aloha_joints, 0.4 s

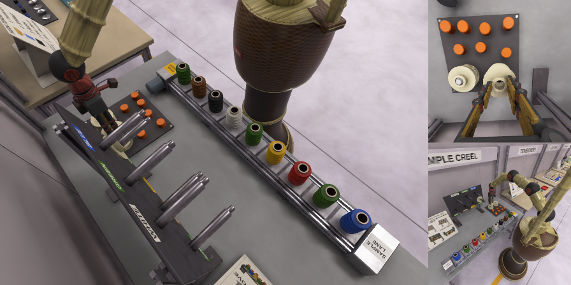R joints -10 58 17 59 0 46 -8, 770 128 112, 0 0 -100, -29 96 0, 36. Torso joints 440. Base. Camera 617 723 820, -19 -47 -86, -91 41 -2
[-0.169, 1.012, 0.289, 1.036, 0.005, 0.801, -0.133, 0.27, 0.440, 0.000, 0.000, 0.000]

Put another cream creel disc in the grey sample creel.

[-0.169, 1.007, 0.291, 1.041, 0.005, 0.799, -0.132, 0.17, 0.440, 0.000, 0.000, 0.000]
